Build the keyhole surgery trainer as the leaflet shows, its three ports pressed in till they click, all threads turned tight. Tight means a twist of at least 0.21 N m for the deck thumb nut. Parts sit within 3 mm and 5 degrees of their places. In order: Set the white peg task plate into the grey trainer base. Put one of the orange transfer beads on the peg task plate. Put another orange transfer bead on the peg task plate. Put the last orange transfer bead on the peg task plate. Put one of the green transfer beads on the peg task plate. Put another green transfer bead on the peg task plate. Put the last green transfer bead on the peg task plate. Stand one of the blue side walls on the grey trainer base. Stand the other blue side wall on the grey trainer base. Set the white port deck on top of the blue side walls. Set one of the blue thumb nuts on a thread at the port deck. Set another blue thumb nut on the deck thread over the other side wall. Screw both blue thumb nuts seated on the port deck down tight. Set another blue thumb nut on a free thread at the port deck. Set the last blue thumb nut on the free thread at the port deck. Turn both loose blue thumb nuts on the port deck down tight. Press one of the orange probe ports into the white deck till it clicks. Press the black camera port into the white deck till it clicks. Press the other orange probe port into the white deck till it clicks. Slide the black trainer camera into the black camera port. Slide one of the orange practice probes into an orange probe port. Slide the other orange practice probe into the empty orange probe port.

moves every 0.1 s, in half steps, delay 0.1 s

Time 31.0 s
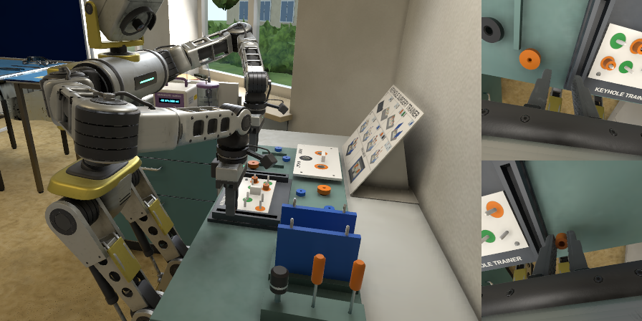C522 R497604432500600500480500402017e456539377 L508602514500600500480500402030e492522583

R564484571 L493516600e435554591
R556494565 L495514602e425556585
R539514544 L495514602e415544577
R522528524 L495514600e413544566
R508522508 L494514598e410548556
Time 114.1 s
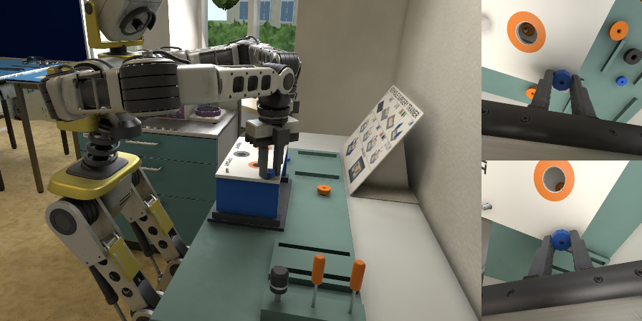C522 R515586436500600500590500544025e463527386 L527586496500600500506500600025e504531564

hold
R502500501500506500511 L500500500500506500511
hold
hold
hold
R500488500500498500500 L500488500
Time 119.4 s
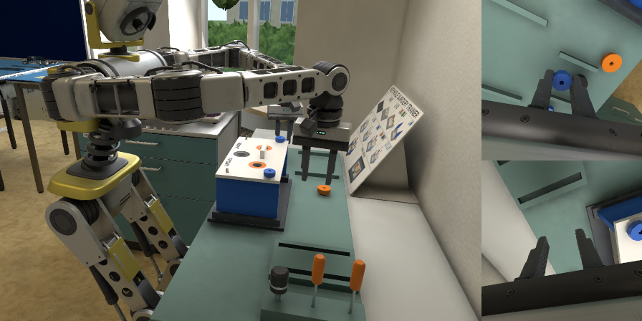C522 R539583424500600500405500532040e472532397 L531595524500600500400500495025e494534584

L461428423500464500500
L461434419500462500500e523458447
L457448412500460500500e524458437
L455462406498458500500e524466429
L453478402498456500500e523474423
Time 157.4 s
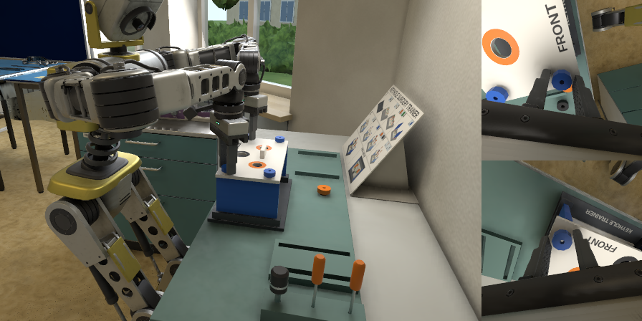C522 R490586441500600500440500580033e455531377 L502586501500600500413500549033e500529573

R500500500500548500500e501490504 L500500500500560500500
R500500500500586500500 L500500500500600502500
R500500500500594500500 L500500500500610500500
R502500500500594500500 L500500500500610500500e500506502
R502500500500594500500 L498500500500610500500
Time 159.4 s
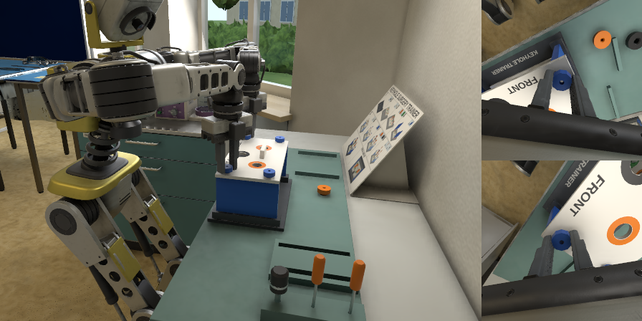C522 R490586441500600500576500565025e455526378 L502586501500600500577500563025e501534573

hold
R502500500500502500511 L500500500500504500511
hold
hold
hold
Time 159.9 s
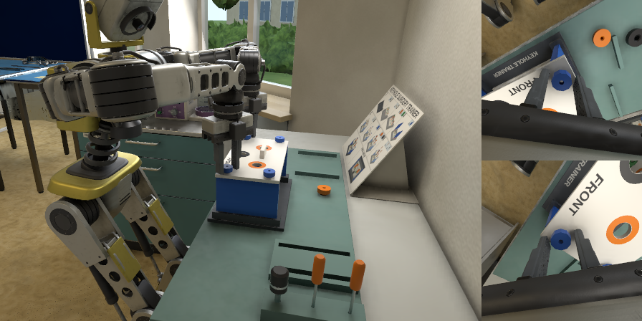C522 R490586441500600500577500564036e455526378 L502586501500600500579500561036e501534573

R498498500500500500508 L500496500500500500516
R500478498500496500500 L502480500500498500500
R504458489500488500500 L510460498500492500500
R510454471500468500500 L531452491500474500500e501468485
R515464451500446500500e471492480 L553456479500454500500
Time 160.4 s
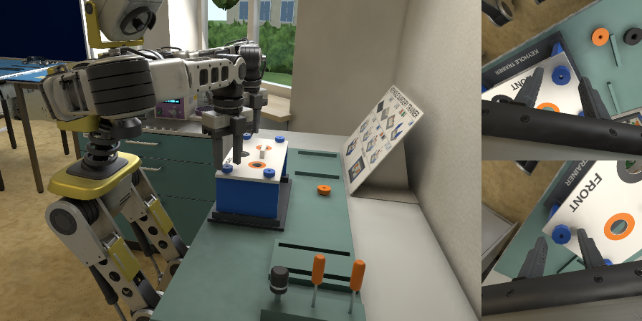C522 R491581440500600500574500567044e454525378 L503582501500600500578500563052e501532573

R521484440500432500500 L570474473500438500500
R522502435500426500500 L578492472502430500500
R522514435500424500500 L581504471502428500500
R522516435500424500500 L581506471500430498500
R520518436500424500500 L581508471500430498500
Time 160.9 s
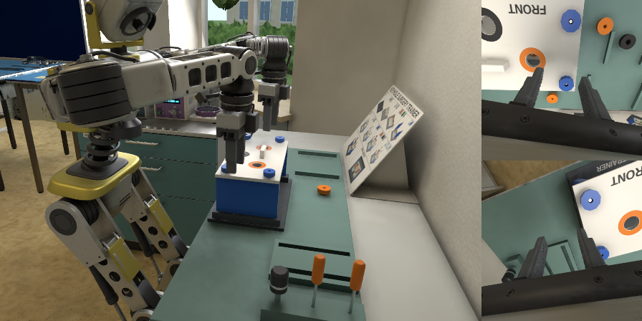C522 R496578425500600500524500597044e446527372 L521576494499600501532500595052e504528563

R522518435500424500500 L580514471500428498500e512500448
R522518435500424498500 L580534471500430498500e512508446
R522518435500424498500 L576554472500434498500e512522444
R522518435498424500500 L570572475500440498500e510536446
R522518435498424500500 L562580477500446498500e508538445
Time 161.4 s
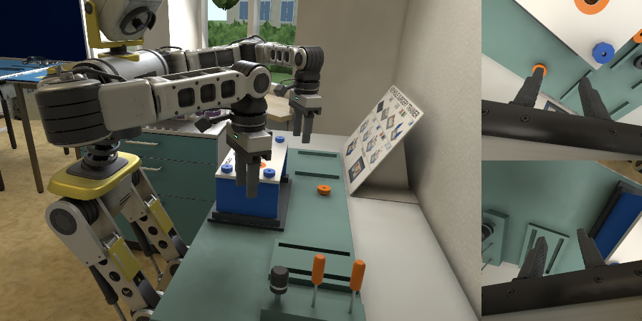C522 R501582407500600501455499589044e441533367 L542583486499600500469500595052e507531549

R520518436500424500500 L559586478500448498500
R520518436500424498500e493506496 L555584479500452498500
R522516435500424498500 L543570484500462500500
R522518435500424500500 L532552488500472500500
R520518436500424500500 L517528494500486498500
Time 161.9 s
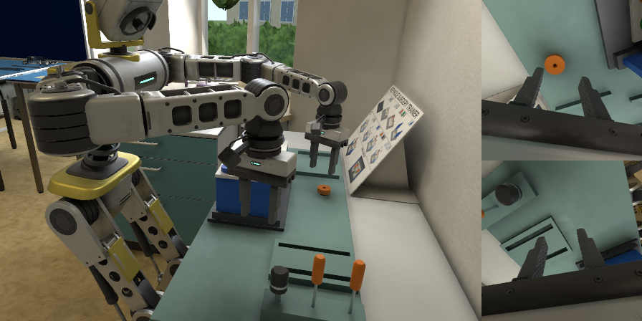C522 R508588388500600500406500533044e439536366 L558605481499600500428499569052e507543530

R522518437500424498500
R522516435500424498500
R520516438498426500500 L500500500
R517514449498438500500
R512510464500456498500
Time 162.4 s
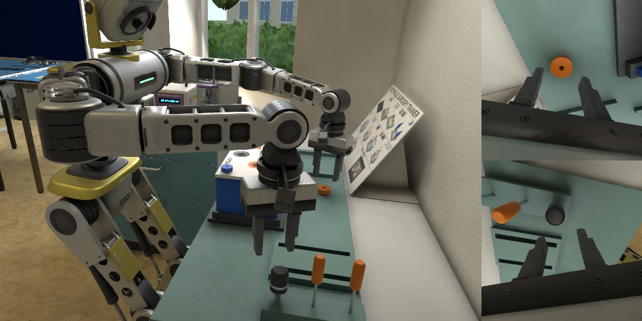C522 R513593371499600500406499467044e442538367 L559607480500600500425500566052e507544529

R508506480500476498500
hold
hold
hold
L500518498
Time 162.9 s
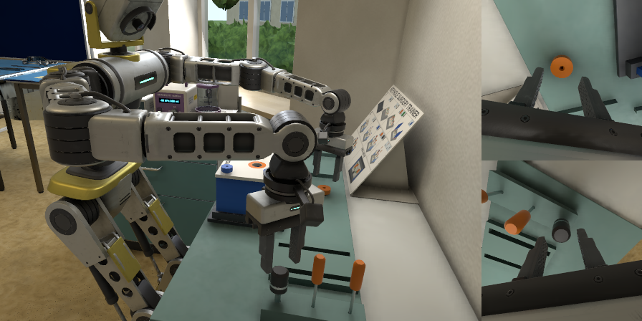C522 R514594367500600500412500452044e442539368 L559607480500600500425500567052e507544529

L500536498
L500544498
L500542500
L500534500
L500520500
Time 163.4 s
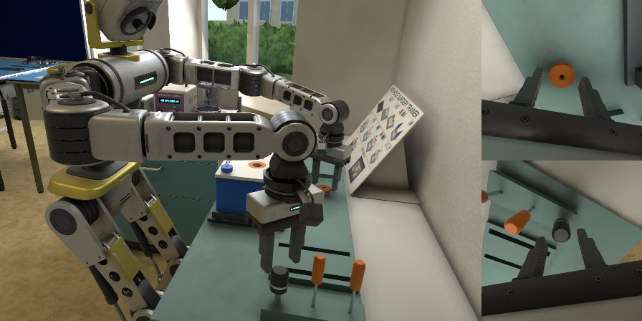C522 R514594367500600500412500453044e442539368 L559615480500600500425500567052e507549528

L500508500
hold
hold
L500500500500500500460
L500500500500500500460
L500500500500500500460
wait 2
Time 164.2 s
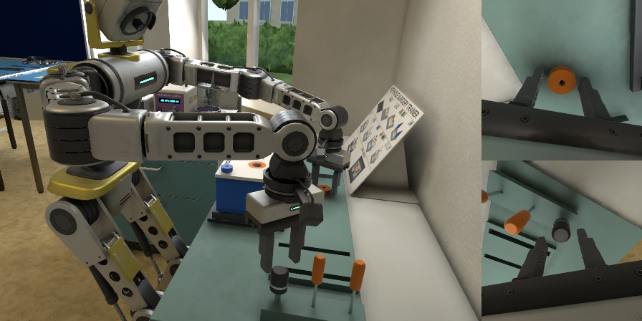C522 R514594367500600500412500453044e442539368 L559618480500600500425500567050e506550527

L500500500500500500460
L500500500500500500490
L500500500500500500490
L500500500500500500490
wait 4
L498480499500496500500
L493456496500490500500
L479432489500472500500
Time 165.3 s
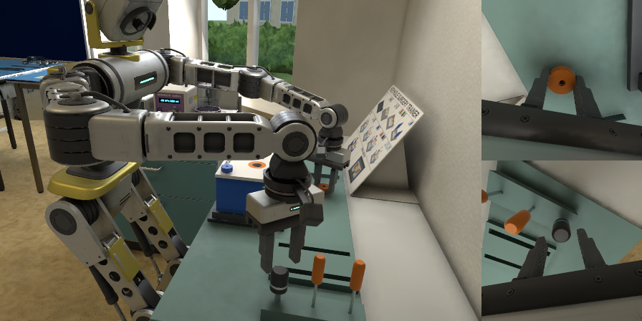C522 R514594367500600500412500453044e442539368 L559615480500600500424500565035e506550528

L462418480500456500500e508450525
L451412474500444500500e505442519
Re498492500 L444416472500438502500
L444420470500432502500
L443422468500430502500
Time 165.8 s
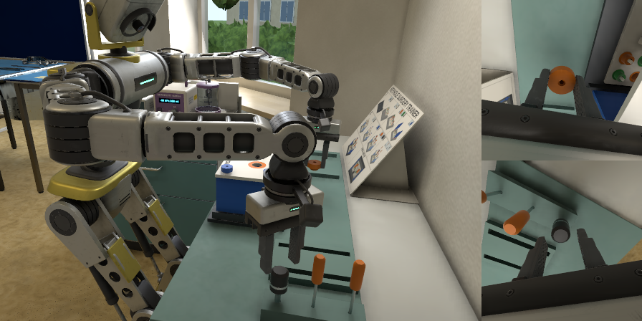C522 R514593367500600500412500453044e442538368 L546591473500600500402500518035e507534534

L441434469500430500500
R500500500 L441446467500430500500
L441460469498430500500
L441470469499428502500
L441478469500428502500e492474485
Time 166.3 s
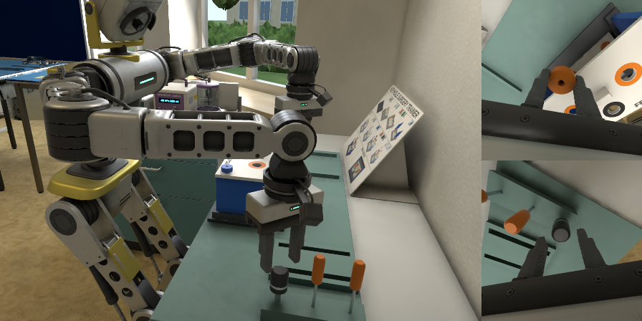C522 R514593367500600500412500453044e442538368 L530578464500600500411500454035e506526532

L441482467500428500500e492472481
L441486467500428500500e492478481
L441492469500430500500e492484481
L444502470500432500500e491486479
L446516472498436500500e493492479
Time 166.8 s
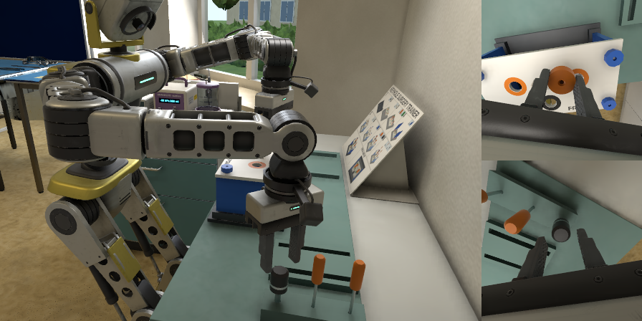C522 R514594367500600500412500453044e442538368 L516575457501600500451501413035e504521528

L461530480498452500500
L477536489500472502500
L491526496500488502500
hold
hold
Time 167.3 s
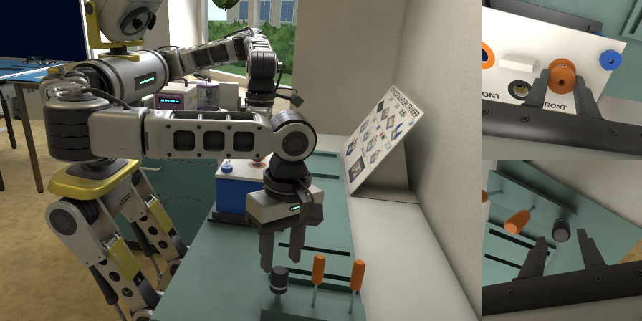C522 R514593367500600500412500453044e442538368 L508581453500600500480500402035e503522525

hold
L501506498
L501514498
L500522500
L500524500
L500518500
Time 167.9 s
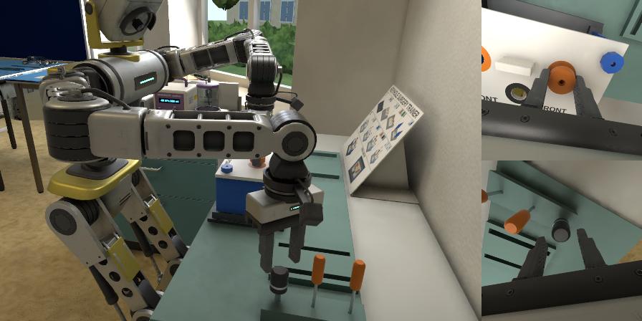C522 R514593367500600500412500453044e442538368 L508584453500600500480500402035e504523524

L500508500
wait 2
L500514500
L500524500
L500534500
L500540500
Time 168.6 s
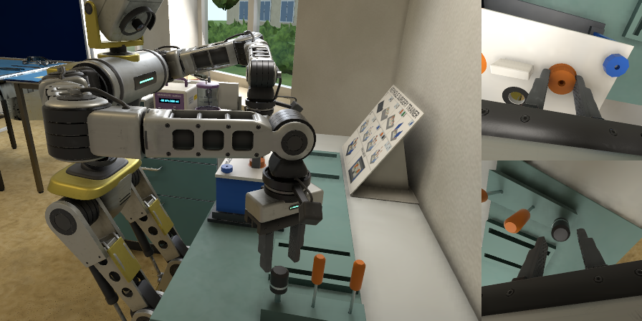C522 R514593368500600500412500453044e442538368 L508586453500600500480500402034e504525524

L500540500
hold
hold
L500524500
L500512500
L500504500500500500500
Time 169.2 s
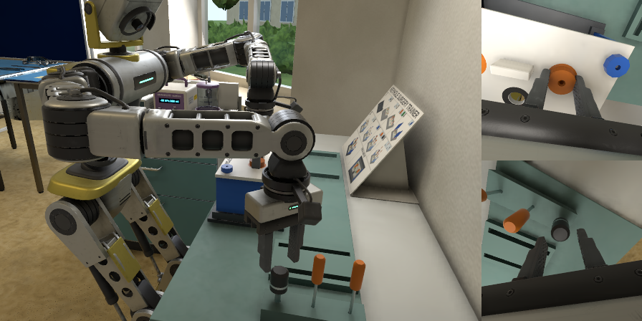C522 R514594368500600500412500453044e442538368 L508586453500600500480500402034e504525524

L500498498
hold
hold
L500498500500500500513
hold
hold
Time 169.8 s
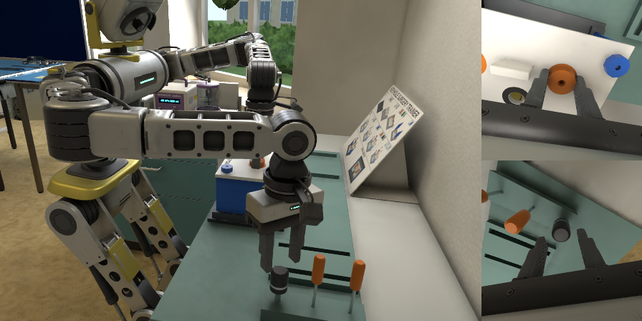C522 R514593367500600500412500453044e442538368 L508586453499600500480500402047e504525524

L502498500
L502486500e496486501
L500464500
L502442516500506500500
L505428540500514500500
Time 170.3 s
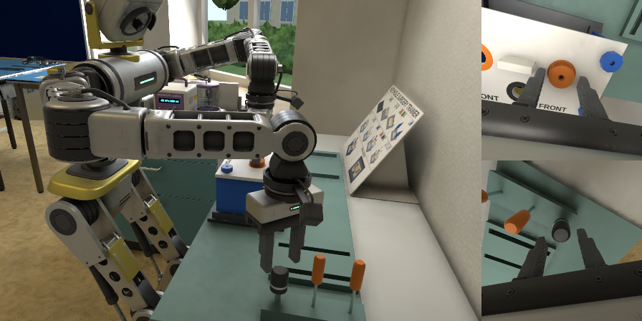C522 R514593367500600500412500453044e442538368 L509579454500600500478500402047e503521526

L510442570500524500505
L514476593500532500500e505488593
L517504609500536500500
L518514611500538500500
L516518611502540500500
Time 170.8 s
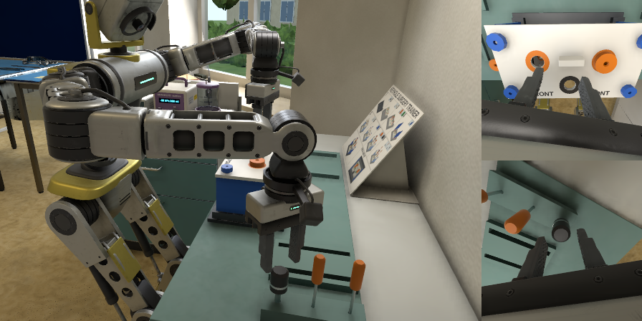C522 R514593367500600500412500453044e442538368 L512572475500600499454499411052e504518544

L516520611502540500500
L516522611500538502500e476524600
L518522611500538502500e467522598
L517530607502538500500e462528593
L515542601502536500500e460534583
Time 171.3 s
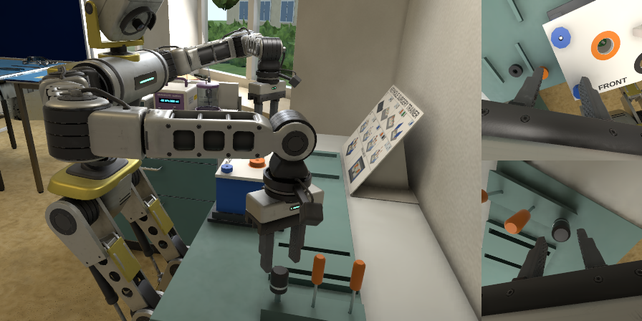C522 R514593367500600500412500453044e442538368 L517579508500600499423500436052e497527578

L514558593502532500500e458538576
L512570588500530500500e459536561
L510580580500528500500
L511582575500528500500
L512574567502524500500
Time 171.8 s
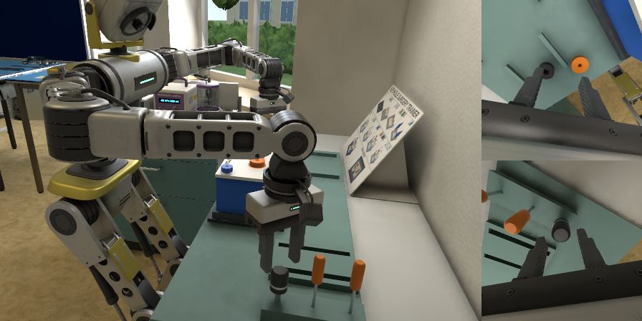C522 R514593367500600500412500453044e442538368 L520596529500600499410500457052e488535592

L508560552502518500500
L505538532500512500500
L503516514
hold
hold
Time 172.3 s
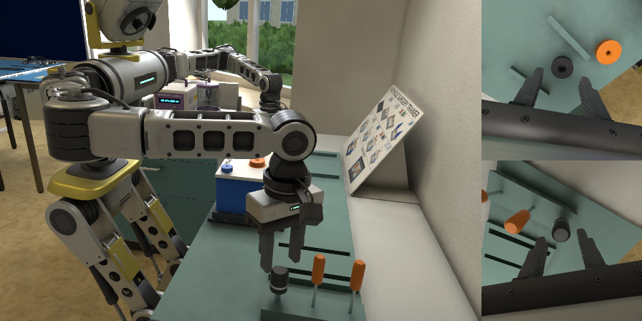C522 R514593367500600500412500453044e442538368 L521607539500600499405500468052e482540598

hold
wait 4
L500516498
L500534498
L498544500
L500544500
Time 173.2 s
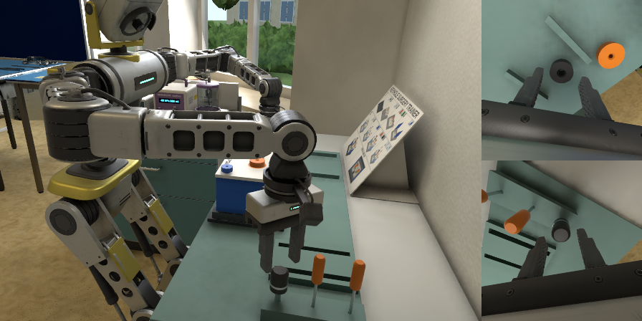C522 R514593367500600500412500453044e442538368 L521613539500600500405500468052e483542598

L500534500
L500520500
L500508500
L500502500
hold
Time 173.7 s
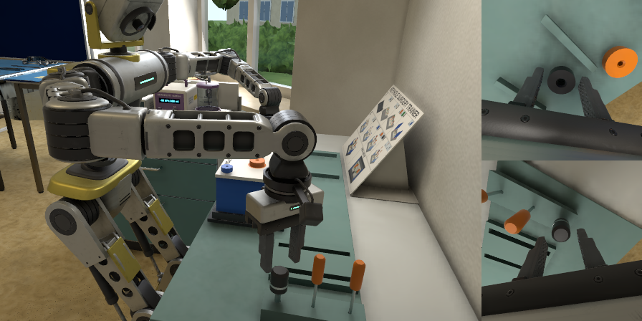C522 R514593367500600500412500453044e442538368 L521618539500600500405500468052e483544597

L500500500500500500460
L500500500500500500460
L500500500500500500463
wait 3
L499476496500498500500
Re500502500 L495448489500494500500e502478500
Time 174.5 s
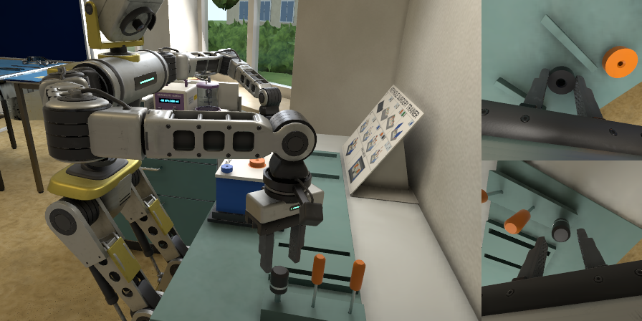C522 R514593367500600500412500453044e442538368 L521618538500600500405500468037e483544597

L491424471500488500500
L485412454500480500500
L480408441500474500500
L478410433500472500500
L477414429500470502500e536456453
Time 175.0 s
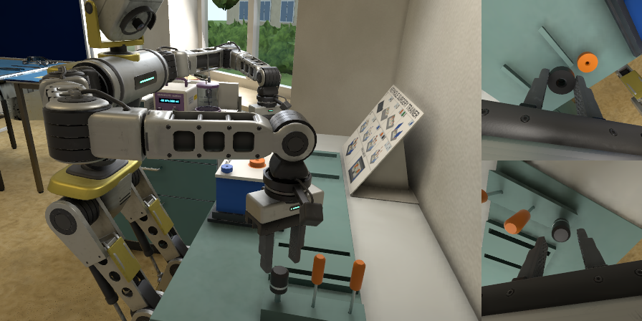C522 R514594367500600500412500453044e442538368 L518596528501600500412500453037e488535592

L476418425500468502500
L475428420500464500500
L471440412500460500500
L469460404500458500500
L468476397498454500500
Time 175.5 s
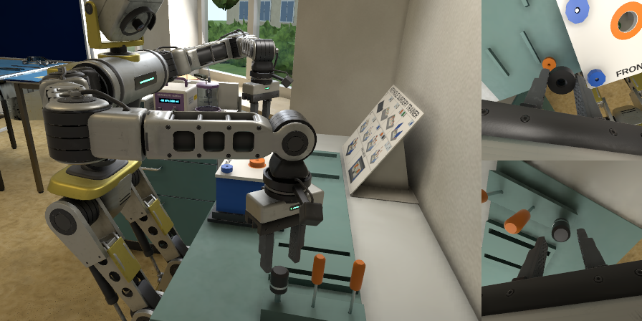C522 R514593368500600500412500453044e442538368 L511576506500600501432501427037e498524574

L465488393498452500500e529468403
L465494393498452500500e521468398
L465504395500454500500
L469516404500458500500
L478532433498470499500
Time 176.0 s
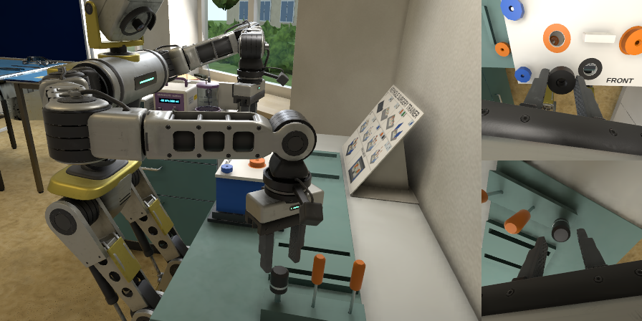C522 R514593367500600500412500453044e442538368 L502574480500600501465501406037e503518552

L487540464498482499500
L495528487498492500500
hold
hold
L500500500
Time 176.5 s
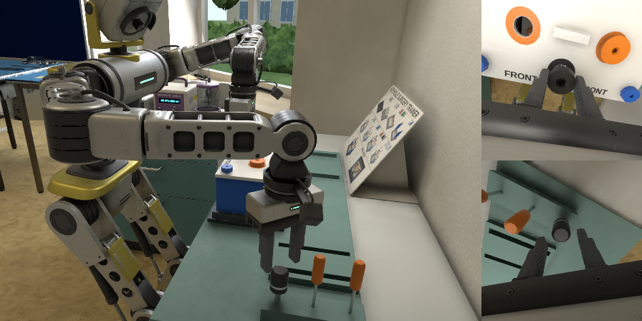C522 R514593367500600500412500453044e442538368 L499581470500600500480500402037e505520542

hold
L500506500
L500514500
L500522500
L500526500
L500518500
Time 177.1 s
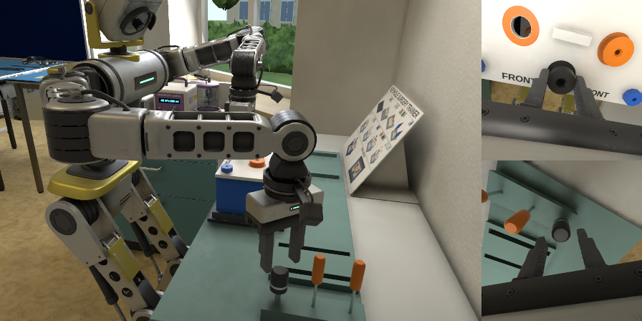C522 R514593367500600500412500453044e442538368 L499584470500600500480500402037e505522542

hold
hold
L500492500
L500476500e494480501
L500474500e494480499
